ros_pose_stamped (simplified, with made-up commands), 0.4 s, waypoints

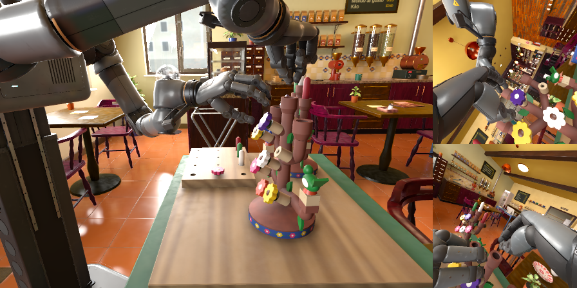R 749 102 346, 6 54 -84, 45 74 50, 0, tips 16 41 123, 24 52 125, 6 51 125, -13 42 61. L 683 93 277, 82 30 -49, -57 35 -75, 51, tips 16 -13 124, 27 -81 125, 6 -80 125, -13 -40 67. Base. Camera 824 -410 369, -41 86 -31, 91 42 -2
right_pose: {position: {x: 0.7487, y: 0.1021, z: 0.3463}, orientation: {x: -0.228, y: -0.932, z: -0.279, w: 0.038}}
right_gripper: {position: 0.0000}
right_thumb: {thumb_x: 0.0157, thumb_y: 0.0408, thumb_z: 0.1232}
right_index: {index_x: 0.0239, index_y: 0.0516, index_z: 0.1247}
right_middle: {middle_x: 0.0056, middle_y: 0.0506, middle_z: 0.1246}
right_ring: {ring_x: -0.0134, ring_y: 0.0416, ring_z: 0.0605}
left_pose: {position: {x: 0.6829, y: 0.0926, z: 0.2768}, orientation: {x: -0.547, y: 0.666, z: -0.166, w: 0.479}}
left_gripper: {position: 0.0512}
left_thumb: {thumb_x: 0.0164, thumb_y: -0.0130, thumb_z: 0.1236}
left_index: {index_x: 0.0266, index_y: -0.0808, index_z: 0.1249}
left_middle: {middle_x: 0.0056, middle_y: -0.0805, middle_z: 0.1247}
left_ring: {ring_x: -0.0131, ring_y: -0.0403, ring_z: 0.0667}
base: {forward: 0.0000, left: 0.0000, turn_left: 0.000}

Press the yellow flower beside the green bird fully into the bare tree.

right_pose: {position: {x: 0.7751, y: 0.0551, z: 0.3430}, orientation: {x: -0.296, y: -0.913, z: -0.280, w: 0.017}}
right_thumb: {thumb_x: 0.0166, thumb_y: 0.0436, thumb_z: 0.1225}
right_index: {index_x: 0.0238, index_y: 0.0492, index_z: 0.1239}
right_middle: {middle_x: 0.0056, middle_y: 0.0490, middle_z: 0.1235}
right_ring: {ring_x: -0.0136, ring_y: 0.0415, ring_z: 0.0599}
left_pose: {position: {x: 0.6751, y: 0.0542, z: 0.2575}, orientation: {x: -0.532, y: 0.680, z: -0.132, w: 0.488}}
left_gripper: {position: 0.0558}
left_thumb: {thumb_x: 0.0164, thumb_y: -0.0103, thumb_z: 0.1236}
left_index: {index_x: 0.0267, index_y: -0.0825, index_z: 0.1249}
left_middle: {middle_x: 0.0056, middle_y: -0.0826, middle_z: 0.1247}
left_ring: {ring_x: -0.0132, ring_y: -0.0403, ring_z: 0.0668}
